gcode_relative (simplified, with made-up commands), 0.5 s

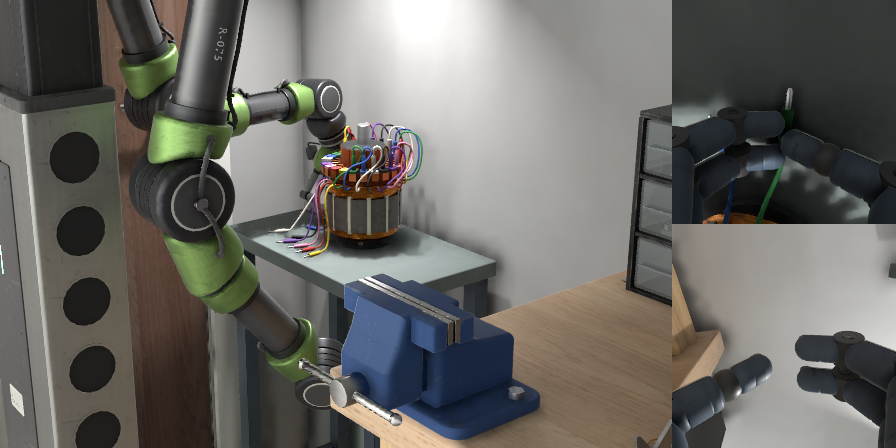R 391 -283 -2, 100 7 0, -7 100 1, 14, tips 0 -16 130, 12 15 131, -12 15 131. L 543 297 7, -23 -1 -97, 97 -1 -23, 0, tips 0 7 129, 12 -9 132, -12 -6 130. Base. Camera -619 -1354 672, 55 77 -32, 81 -59 -1

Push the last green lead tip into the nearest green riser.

T2 G91 G1 X0.2 Y0.6 Z4.9
T2 M100 (thumb) 0.0 -2.2 -2.0
T2 M100 (index) 0.0 2.8 -1.8
T2 M100 (middle) 0.0 2.8 -2.0
